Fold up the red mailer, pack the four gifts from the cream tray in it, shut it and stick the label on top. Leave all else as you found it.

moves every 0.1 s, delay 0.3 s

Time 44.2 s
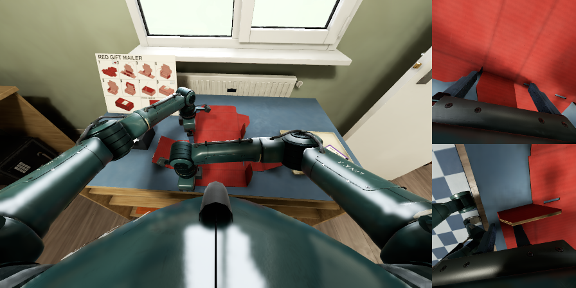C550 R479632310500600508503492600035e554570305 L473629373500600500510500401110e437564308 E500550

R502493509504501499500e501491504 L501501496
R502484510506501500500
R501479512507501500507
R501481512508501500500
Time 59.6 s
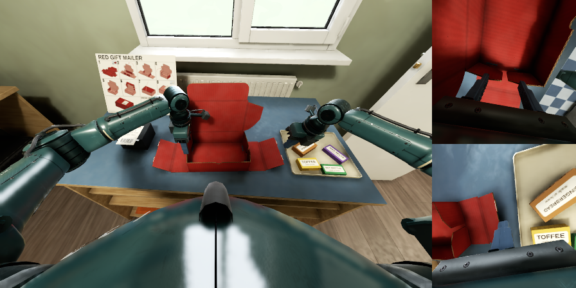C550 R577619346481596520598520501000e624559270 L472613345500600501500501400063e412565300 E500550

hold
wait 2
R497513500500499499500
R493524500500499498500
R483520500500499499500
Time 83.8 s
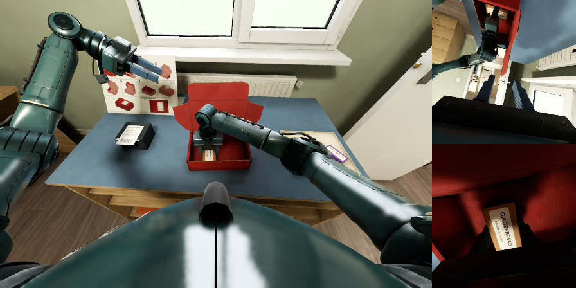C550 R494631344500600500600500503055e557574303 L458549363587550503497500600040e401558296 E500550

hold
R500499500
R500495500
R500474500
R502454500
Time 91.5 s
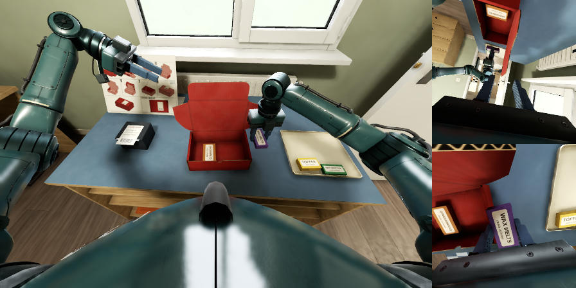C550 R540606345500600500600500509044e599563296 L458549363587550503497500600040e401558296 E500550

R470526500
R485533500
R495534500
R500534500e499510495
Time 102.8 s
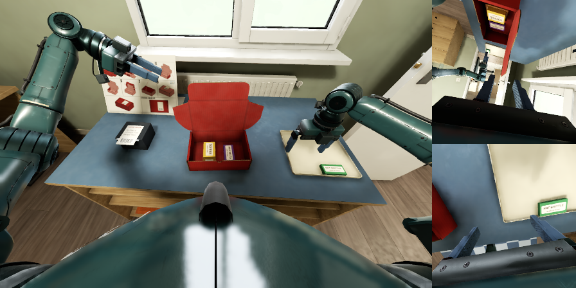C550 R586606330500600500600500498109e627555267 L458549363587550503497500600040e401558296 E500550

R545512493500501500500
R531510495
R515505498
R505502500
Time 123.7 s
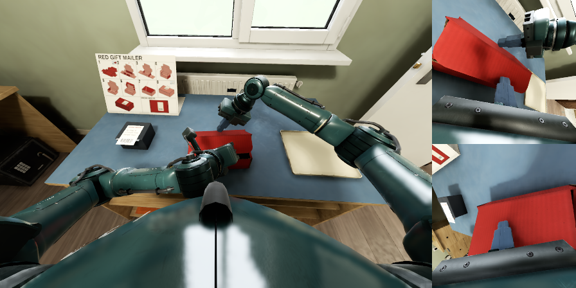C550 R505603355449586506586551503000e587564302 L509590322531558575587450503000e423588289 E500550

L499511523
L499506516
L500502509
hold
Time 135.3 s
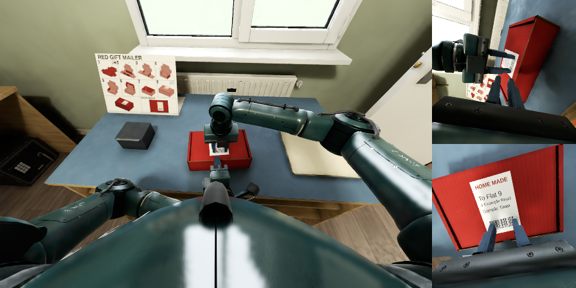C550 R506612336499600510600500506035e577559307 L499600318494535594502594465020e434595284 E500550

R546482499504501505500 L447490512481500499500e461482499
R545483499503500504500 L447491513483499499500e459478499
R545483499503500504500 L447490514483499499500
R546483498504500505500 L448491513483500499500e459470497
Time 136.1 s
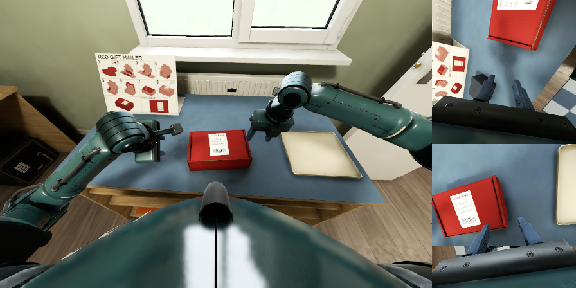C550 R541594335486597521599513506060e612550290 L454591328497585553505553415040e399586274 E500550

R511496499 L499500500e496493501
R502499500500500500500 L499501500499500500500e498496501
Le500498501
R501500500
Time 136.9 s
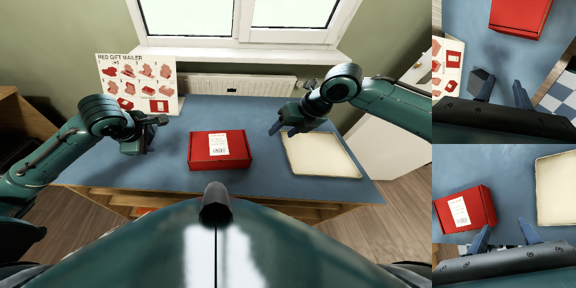C550 R556588335482595525598517506060e624546275 L448589329498588547505547412040e389575274 E500550

hold
hold
hold
hold
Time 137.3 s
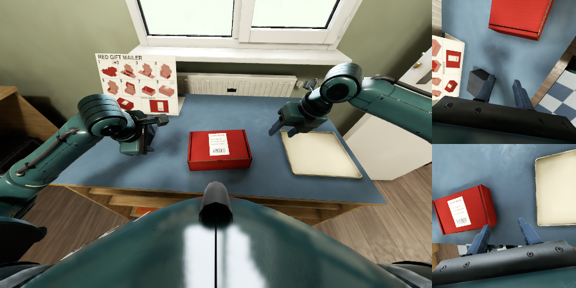C550 R556588335482595525598517506060e624546275 L448589329498588547505547412040e389575274 E500550

hold
hold
hold
hold
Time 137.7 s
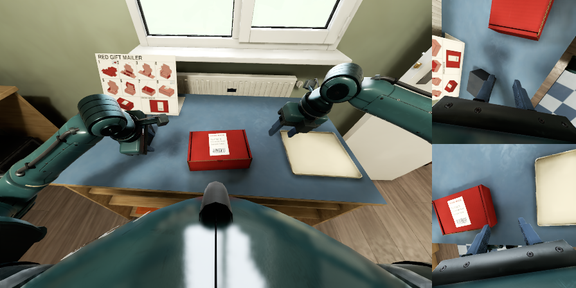C550 R556588335482595525598517506060e624546275 L448589329498588547505547412040e389575274 E500550

done
